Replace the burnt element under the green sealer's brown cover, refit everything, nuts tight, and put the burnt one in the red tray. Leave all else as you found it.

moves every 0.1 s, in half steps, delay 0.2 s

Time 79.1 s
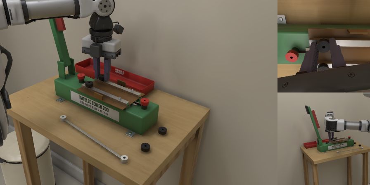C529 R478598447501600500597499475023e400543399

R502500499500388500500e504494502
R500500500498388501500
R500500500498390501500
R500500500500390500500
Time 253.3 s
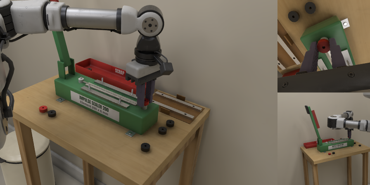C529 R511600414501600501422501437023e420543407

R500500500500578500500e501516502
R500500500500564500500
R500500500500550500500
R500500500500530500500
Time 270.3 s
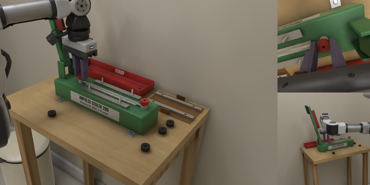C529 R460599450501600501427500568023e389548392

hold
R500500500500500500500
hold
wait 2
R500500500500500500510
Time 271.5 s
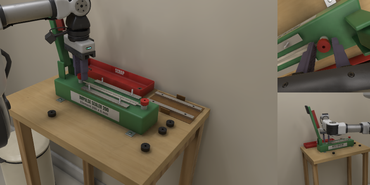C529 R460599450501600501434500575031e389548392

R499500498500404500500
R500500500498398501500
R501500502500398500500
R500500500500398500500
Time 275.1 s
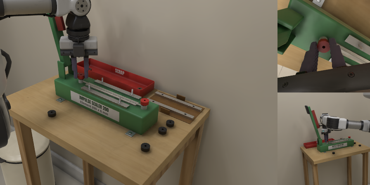C529 R460599450501600500599499515023e390537391

R500500500500602500500
R500500500500602500500
R500500500500602500500
R500500500500602500500
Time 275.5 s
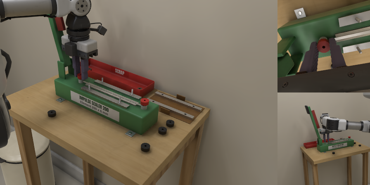C529 R460599450501600500576500435023e390540391

R500500500500602500500e498516501
R500500500500602500500
R500500500500602500500
R500500500500602500500
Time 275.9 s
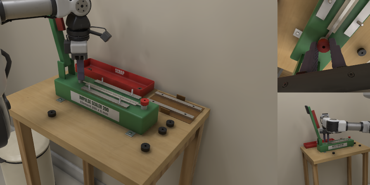C529 R460599450501600501518501402023e390542392

R500500500500602500500
R500500500500602500500
R500500500499602498500
R500500500499602498500
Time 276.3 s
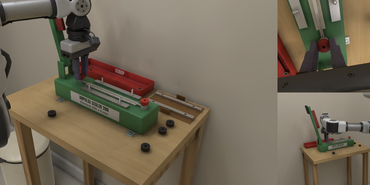C529 R460599450501600501437501422023e390544392

R500500500500602500500
R500500500500602500500
R500500500500602500500
R500500500502598499500
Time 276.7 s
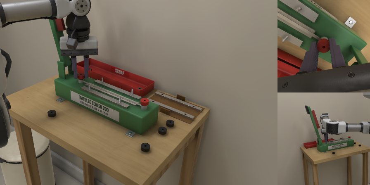C529 R460599450501600500401501488023e389545392

R500500500500566500500
R500500500500528500500
hold
hold
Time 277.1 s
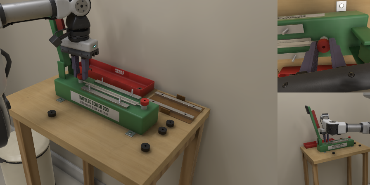C529 R460599450501600500411501545023e390546392

R500500500500498500510
R500500500500498500509
hold
hold
R500500500500498500500e501508502
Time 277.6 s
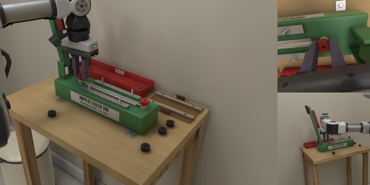C529 R460599450501600500411501545022e390546392

R500500500500466500500
R500500500500424500500
R500498500500404500500
R500500500500400500500
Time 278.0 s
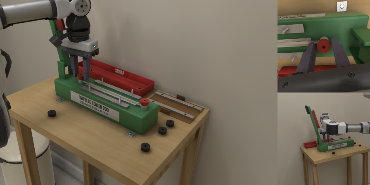C529 R460599450501600500409501542031e390547392

R500500500500398500500
R500500500500398500500
R500500500500398500500
R500500500500398500500
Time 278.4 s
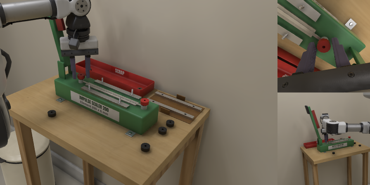C529 R460599450501600501404501472031e390545392

R500500500500398500500
R500500500500398500500
R500500500500398500500e500498500
R500500500500398500500
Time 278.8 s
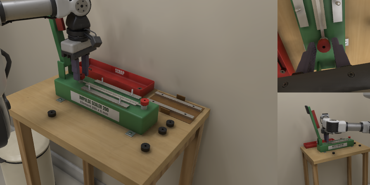C529 R460599450501600501459501409031e390543392

R500500500500398500500
R500500500500398500500
R500500500500398500500
R500500500500398500500
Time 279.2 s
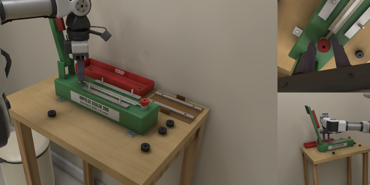C529 R460599450501600501534500406031e390542392

R500500500500398500500
R500500500500398500500
R500500500500398500500
R499500498498400501500e503492500
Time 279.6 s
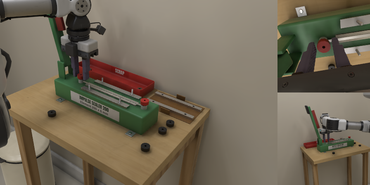C529 R460599450501600500586500448031e390540391

R500500500500432500500
R500500500500474500500
hold
R500500500500500500469
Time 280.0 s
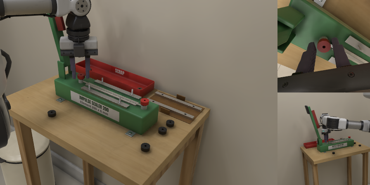C529 R460599450501600500598499522031e390538391

hold
hold
hold
R500500500500504500500
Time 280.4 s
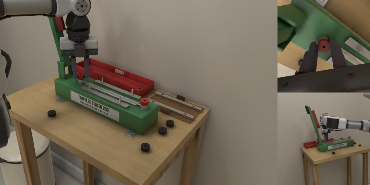C529 R460599450501600500597499524023e390538391

R500500500500534500500
R500500500500574500500
R500500500500598500500
R500500500500602500500
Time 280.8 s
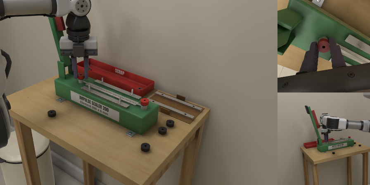C529 R460599450501600500600499506022e390538391

R500500500500602500500
R500500500500602500500
R500500500502602499500
R500500500502602499500
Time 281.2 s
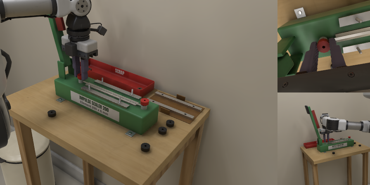C529 R460599450500600500576500435022e390540391

R500500500500602500500
R500500500500602500500
R500500500500602500500e498516501
R500500500500602500500
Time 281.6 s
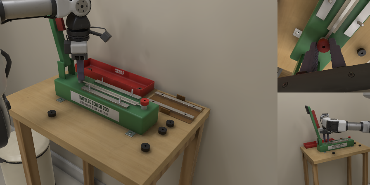C529 R460599450500600501509501400022e390542391

R500500500499602498500
R500500500499602498500
R500500500500602500500
R500500500500602500500
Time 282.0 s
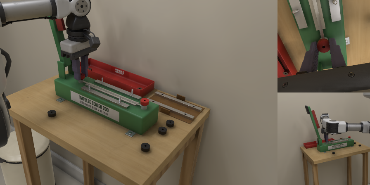C529 R460599450501600501437501422022e389545392

R500500500499602498500
R500500500499602498500
R500500500499602498500
R500500500499600498500
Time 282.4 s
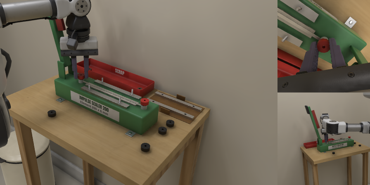C529 R460599450501600501402501478022e390546392

R500500500500568497500
R500500500500528500500
hold
hold
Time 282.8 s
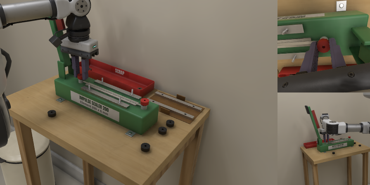C529 R460599450501600501411501545022e389547392

R500500500500498500510
R500500500500498500509
hold
hold
hold
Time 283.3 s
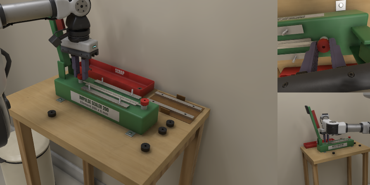C529 R460599450501600501411501545022e389547392

hold
R500500500500484500500
R500500500500446500500
R500500500500412500500e500502500
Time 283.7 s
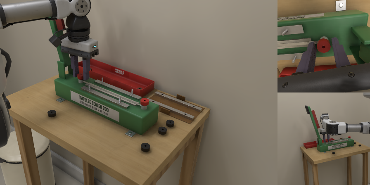C529 R460599450501600501411501545031e390547392

R500500500500400500500
R500500500500398500500
R500498500500398500500
R500500500500398500500
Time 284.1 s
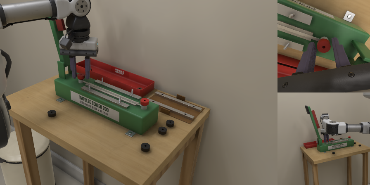C529 R460599450501600501400501500031e390546392

R500500500500398500500
R500500500500398500500
R499500498500398500500
R499500498500398500500
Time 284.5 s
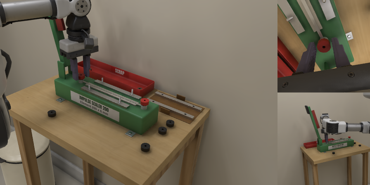C529 R460599450501600501435501424031e390544392

R500500500500398500500e500498500
R500500500500398500500
R500500500500398500500
R500500500500398500500
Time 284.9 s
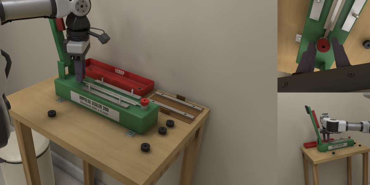C529 R460599450501600501506501400031e390543391

R500500500500398500500
R500500500500398500500
R500500500500398500500
R500500500500398500500
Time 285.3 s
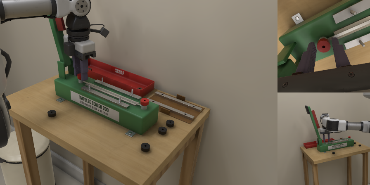C529 R460599450501600500567500426031e390541391

R500500500500398500500
R500500500500414500500
R500500500500454500500
hold
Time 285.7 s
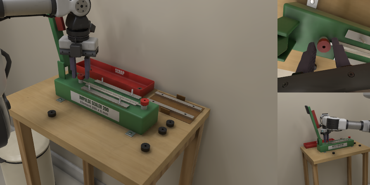C529 R460599450501600500600499504031e390538391

hold
R500500500500500500469
hold
hold
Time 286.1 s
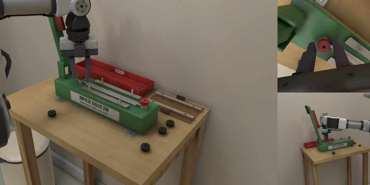C529 R460599450501600500597499524031e390537391

hold
hold
hold
R500500500500516500500
R500500500500556500500e500514503
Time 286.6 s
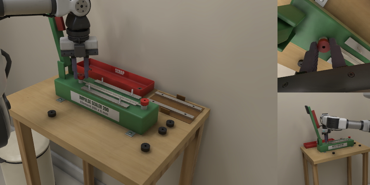C529 R460599450501600500597499524023e390537391

R500500500500588500500
R500500500500600500500
R500500500500602500500
R500500500500602500500
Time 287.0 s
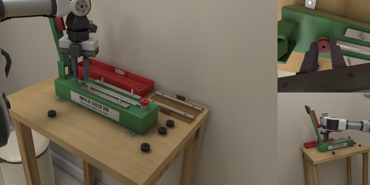C529 R460599450501600500599499487023e390539391

R500500500500602500500
R500500500500600500500
R500500500500600500500
R500500500502602499500
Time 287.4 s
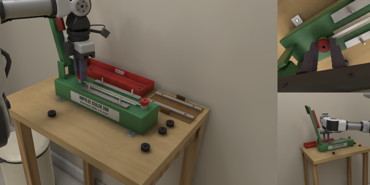C529 R460599450500600500555500416023e390541391

R500500500502602499500
R500500500500602500500
R500500500500602500500e497516500
R500500500500602500500
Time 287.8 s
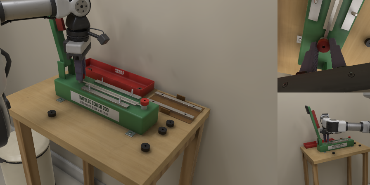C529 R460599450501600501481501402023e389543391

R500500500500602500500
R500500500500602500500
R500500500500598500500
R500500500500586500500
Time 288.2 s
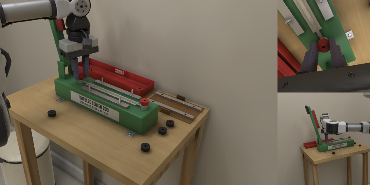C529 R460599450501600501418501442023e389545392

R500500500500572500500
R500500500500560500500
R500500500500544500500
R500500500500522500500
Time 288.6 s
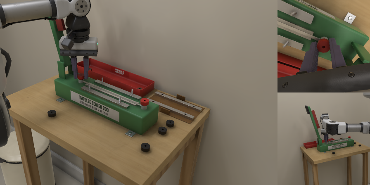C529 R460599450501600501400501500023e389546392

hold
hold
R500500500500516500500
R500500500500532500500
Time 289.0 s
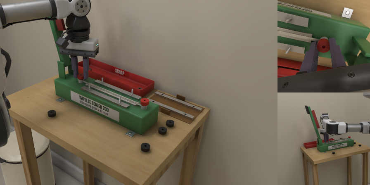C529 R460599450501600501401501514023e389546392

R500500500500538500500
R500500500500536500500
R500500500500524500500
hold
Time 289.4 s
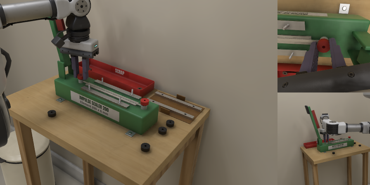C529 R460599450501600500405501532023e389547392

hold
R500500500500502500513
hold
hold
hold
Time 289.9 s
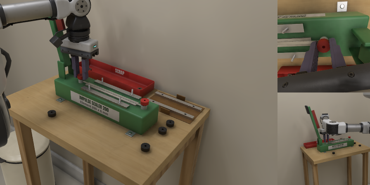C529 R460599450501600500409501541023e390547392

hold
hold
R505486496500498500500
R512474493500494500474
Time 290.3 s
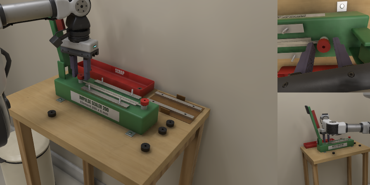C529 R460599450501600500409501541036e390547392

R533464487500482500500
R557464482500470500500
R575476480500464500500
R587490479500462500500e550496532
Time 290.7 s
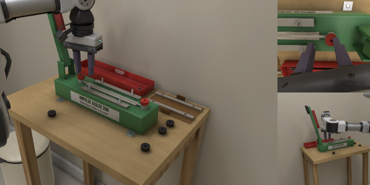C529 R465593448501600501405501532032e391544393

R593498480500462500500
R594500479500462500500
R591500478500462500500
R591500478502462499500
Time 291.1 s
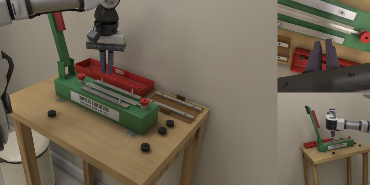C529 R484591443501600500400501504009e402542400

R591500478502462499500
R593502477500464500500
R591500478499464498500
R591502478499462498500
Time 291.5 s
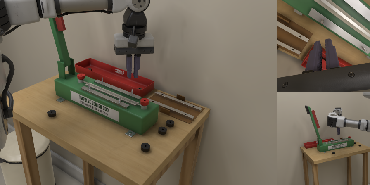C529 R504591438501600501403501476009e417540406

R587514479502462499500
R579532482502464499500
R552552488500464500500
R524564495500464500500
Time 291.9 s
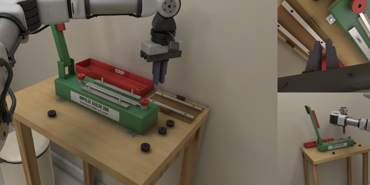C529 R522593433501600501412501453009e433539410

R506560498502468499500
R502548499502474499500
R500534500500484500500
R500524500
